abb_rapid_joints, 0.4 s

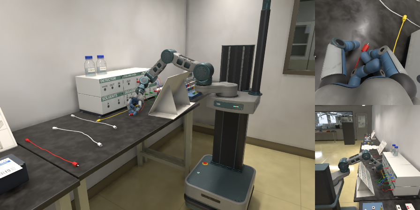R joints 50 35 61 83 -51 26 48, 440 -533 808, 70 7 -71, -17 -95 -26, 10, tips 0 -41 157, 4 0 151, 0 -13 139, 23 0 98. Torso joints 576. Base. Camera 1409 339 1250, -80 -53 -29, -55 83 -2
MoveAbsJ [50.5,34.9,61.3,82.6,-50.9,25.5,48.3], vmax, fine, tool0;
g_MoveTo 9.9;
Set_thumb [0.0,-41.5,157.4];
Set_index [4.3,0.0,151.3];
Set_middle [0.0,-12.5,138.6];
Set_ring [23.3,0.0,97.9];
Set_torso [576.2];
Set_base [0.0,0.0,0.0];

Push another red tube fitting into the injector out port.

MoveAbsJ [50.5,34.8,61.4,82.4,-50.9,25.6,48.4], vmax, fine, tool0;
g_MoveTo 0.0;
Set_thumb [0.0,-20.8,157.8];
Set_index [-9.6,0.0,140.6];
Set_middle [0.0,-5.7,144.5];
Set_ring [23.3,0.0,97.8];
Set_base [-0.1,0.0,0.0];
